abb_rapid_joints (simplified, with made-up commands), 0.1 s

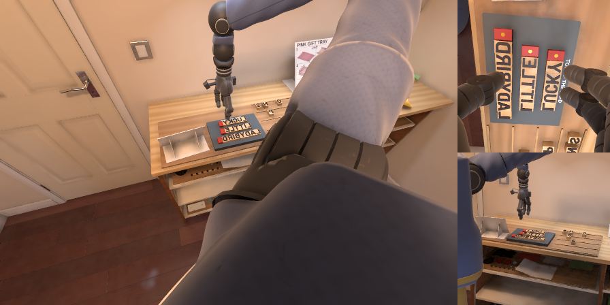R joints 6 111 -23 123 -65 8 161, 467 -654 166, 2 -1 -100, 75 -66 2, 70, tips 0 -47 175, 15 45 177, -15 45 176. Torso joints 739. Base. Head -59 51. Camera 92 -74 709, 33 -53 -78, -86 -52 0
MoveAbsJ [6.1,111.2,-22.6,122.6,-64.9,8.1,160.6], v10, fine, tool0;
g_MoveTo 70.0;
Set_thumb [0.0,-47.1,174.9];
Set_index [15.2,45.4,176.8];
Set_middle [-15.2,45.4,176.4];
Set_torso [738.9];
Set_base [0.0,0.0,0.0];
Set_head [-58.8,50.9];

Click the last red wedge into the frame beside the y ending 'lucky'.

MoveAbsJ [7.4,112.3,-23.1,123.1,-65.3,9.8,160.6], v150, fine, tool0;
g_MoveTo 70.1;
Set_thumb [0.0,-47.0,175.1];
Set_index [15.2,46.0,176.1];
Set_middle [-15.2,45.4,176.3];
Set_base [-0.1,0.0,0.0];
Set_head [-58.7,50.9];
